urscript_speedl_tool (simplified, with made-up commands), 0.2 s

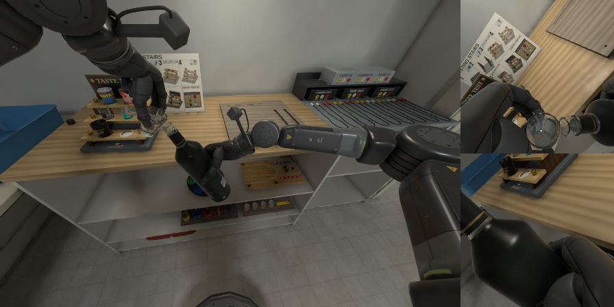R -86 344 294, -59 53 -60, -56 27 78, 58, tips 12 12 124, 20 84 125, 4 85 126, -13 89 122, -28 99 105. L -168 167 309, -15 99 1, -3 0 -100, 39, tips 15 -19 124, 24 -74 125, 6 -72 125, -11 -43 56, -22 -42 51. Base. Head -9 34. Camera 420, 1 67 74, 100 -2 0

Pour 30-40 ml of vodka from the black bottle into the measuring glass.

right: speedl(in_tool([0.000, 0.000, 0.000, 0.00, 0.00, 0.00]), a=5)
right: rq_move(140)
right: set_thumb([0.000, 0.000, 0.000])
right: set_index([0.000, 0.000, 0.000])
right: set_middle([0.000, 0.000, 0.000])
right: set_ring([0.000, 0.000, 0.000])
right: set_little([0.000, 0.000, 0.000])
left: speedl(in_tool([0.000, 0.000, 0.000, 0.00, 0.00, 0.00]), a=5)
left: rq_move(190)
left: set_thumb([0.000, 0.000, 0.000])
left: set_index([0.000, 0.000, 0.000])
left: set_middle([0.000, 0.000, 0.000])
left: set_ring([0.000, 0.000, 0.000])
left: set_little([0.000, 0.000, 0.000])
set_base([0.000, 0.000, 0.00])
set_head([0.00, 0.00])
